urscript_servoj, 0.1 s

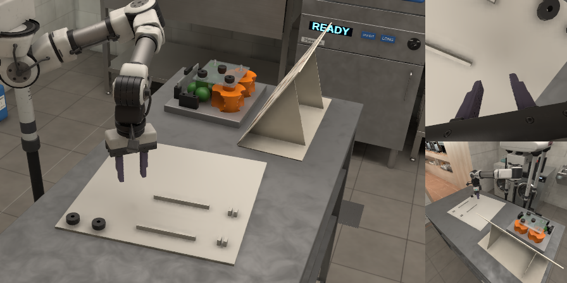R joints -39 110 91 114 72 82 -29, 654 -148 957, -1 2 -100, -71 -70 -1, 44. Torso joints 621. Base. Camera 1216 -1181 1760, -28 81 -52, 93 36 5
servoj([-0.6744, 1.9156, 1.5800, 1.9962, 1.2566, 1.4394, -0.5053])
rq_move(152)
set_torso([0.621])
set_base([0.000, 0.000, 0.0000])

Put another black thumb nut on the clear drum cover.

servoj([-0.5188, 1.8777, 1.5982, 1.9428, 1.2868, 1.4519, -0.8007])
set_torso([0.622])
set_base([0.000, 0.000, -0.0001])
